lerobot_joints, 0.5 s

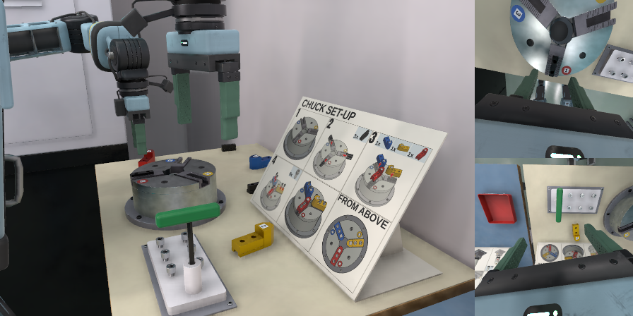R joints 4 113 16 125 -66 85 -142, 312 -388 300, 0 0 -100, 0 100 0, 110. L joints 107 14 -100 107 -85 80 79, 357 -4 172, 0 -1 -100, -24 -97 1, 58. Torso joints 509. Base. Camera 51 -832 413, 55 78 -31, 81 -58 -2
{"right_j1.pos": 4.0, "right_j2.pos": 112.6, "right_j3.pos": 15.9, "right_j4.pos": 125.0, "right_j5.pos": -66.0, "right_j6.pos": 84.8, "right_j7.pos": -141.8, "right_grip.pos": 100, "left_j1.pos": 107.2, "left_j2.pos": 13.7, "left_j3.pos": -99.9, "left_j4.pos": 107.3, "left_j5.pos": -85.4, "left_j6.pos": 79.7, "left_j7.pos": 78.7, "left_grip.pos": 53, "t1.pos": 509.0, "forward.pos": 0.0, "left.pos": 0.0, "turn_left.pos": 0.0}

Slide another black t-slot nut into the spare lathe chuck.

{"right_j1.pos": 3.8, "right_j2.pos": 112.9, "right_j3.pos": 16.2, "right_j4.pos": 125.0, "right_j5.pos": -65.9, "right_j6.pos": 84.7, "right_j7.pos": -141.8, "right_grip.pos": 100, "left_j1.pos": 107.4, "left_j2.pos": 13.8, "left_j3.pos": -99.7, "left_j4.pos": 107.2, "left_j5.pos": -85.1, "left_j6.pos": 79.9, "left_j7.pos": 78.4, "left_grip.pos": 53, "t1.pos": 508.9, "forward.pos": 2.2, "left.pos": 2.2, "turn_left.pos": -0.9}
